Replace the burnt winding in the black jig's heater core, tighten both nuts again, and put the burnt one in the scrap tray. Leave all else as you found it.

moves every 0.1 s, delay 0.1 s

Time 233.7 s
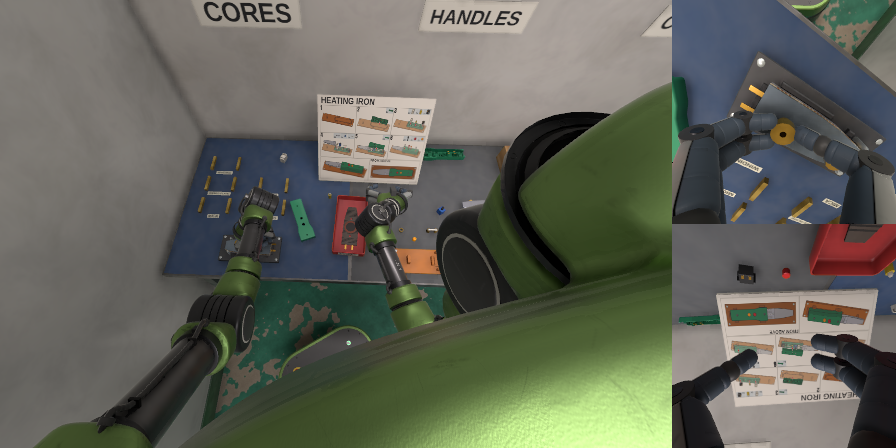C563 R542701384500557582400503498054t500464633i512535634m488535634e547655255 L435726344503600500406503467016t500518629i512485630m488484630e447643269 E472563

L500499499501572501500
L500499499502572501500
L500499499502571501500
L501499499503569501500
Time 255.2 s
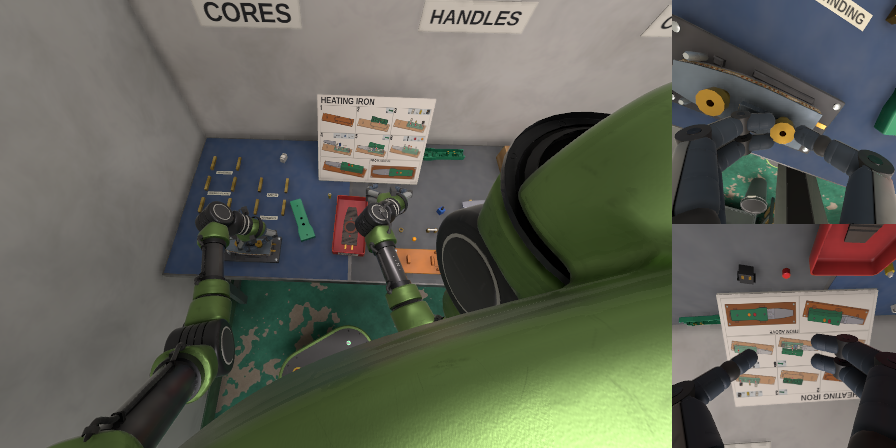C563 R542701384500557582400503498054t500464633i512535634m488535634e547655255 L435726345499600499595502530017t500518630i512483631m488484631e437648258 E472563

L499500498500523500500t500496498i500501499m500502499
L499500499500538500500t500489494i500504497m500505497
L500499499500552500500t500486492i500506496m500506496
L500499499500560500500t500486492i500507496m500507496
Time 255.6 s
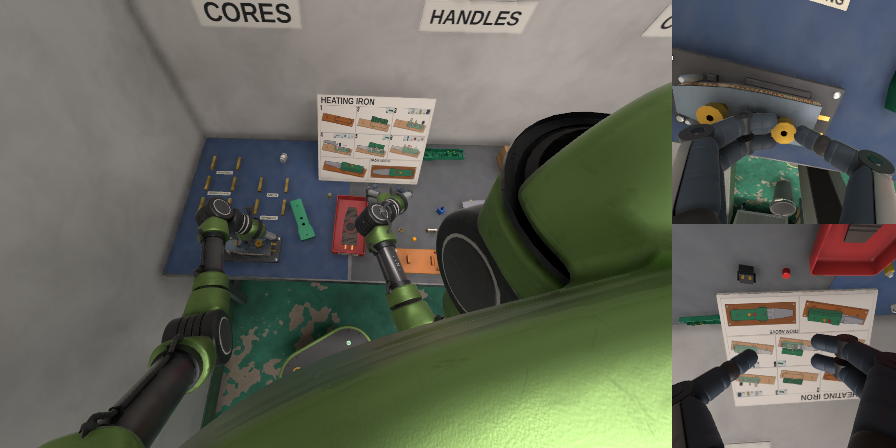C563 R542701384500557582400503498054t500464633i512535634m488535634e547655256 L435727345498600500600502501016t500518629i512485630m488486630e436646262 E472563

L500498499500564500500t500486492i500509496m500508496
L500498499500565499500t500485491i500510495m500510495
L500498499499566499500
L500498499499566499500
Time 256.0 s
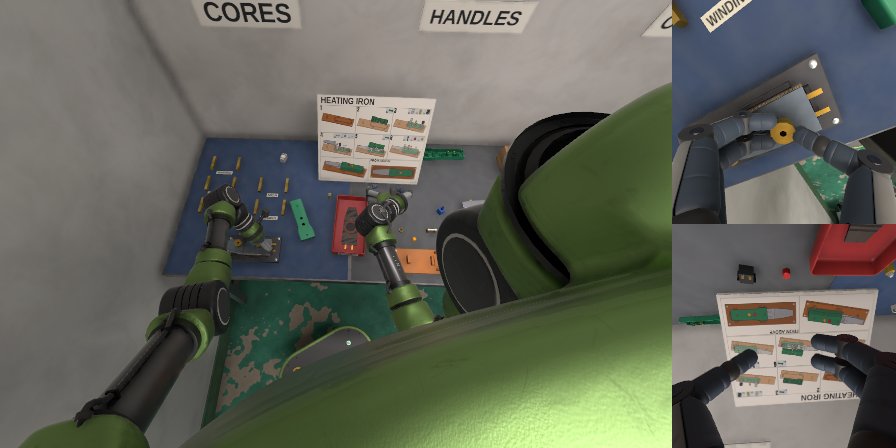C563 R542701384500557582400503498054t500464633i512535634m488535634e547655255 L435727344498600502575503434015t500517629i512484630m488485630e436639274 E472563

L500498499499566500500
L500498499499566500500
L500498499499566500500
L500498499499566500500
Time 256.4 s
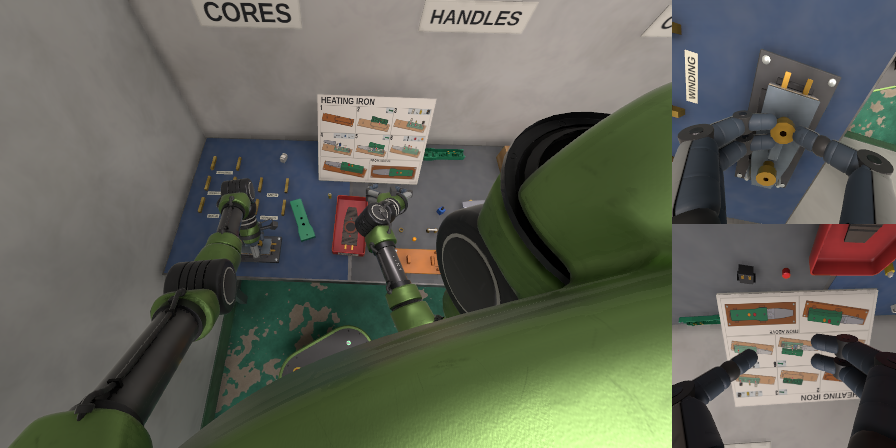C563 R542701384500557582400503498054t500464633i512535634m488535634e547655255 L435727344500600502508502400015t500517629i512484630m488485630e439632283 E472563

L500498498499567501500
L501499498500567501500
L501499498500567501500
L500499498500566501500
